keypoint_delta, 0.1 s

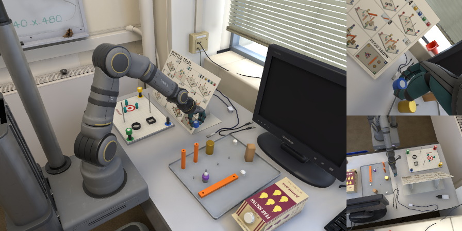R 95 692 875, 0 100 1, 85 0 53, 24, tips 13 20 104, 20 56 105, 5 56 105. Base. Camera 1541, -1 60 80, 100 1 0

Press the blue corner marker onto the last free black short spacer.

R453503542513501508485501491t501517496i499491498m500493498 B500500500
